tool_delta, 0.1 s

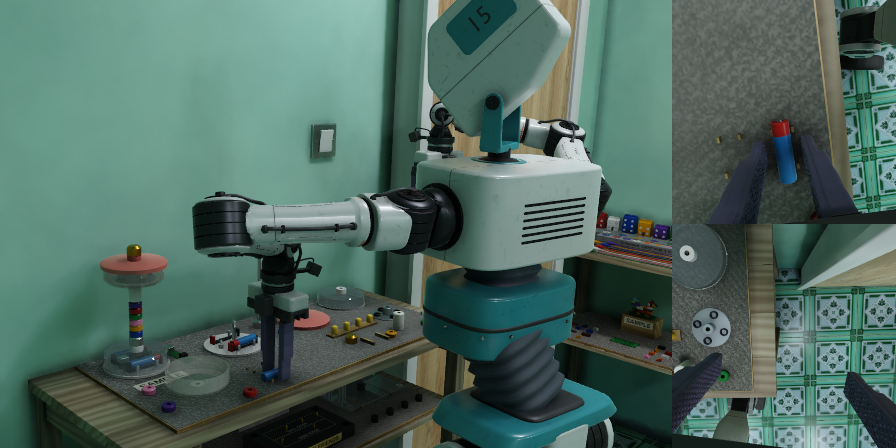R 267 375 1865, 0 100 0, 81 0 59, 128. L -98 595 1375, 0 100 0, 71 0 -70, 36. Base. Camera 621, 1 21 98, 100 -3 0

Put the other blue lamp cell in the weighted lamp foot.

R500500500 L500500500500500500464 B500500500
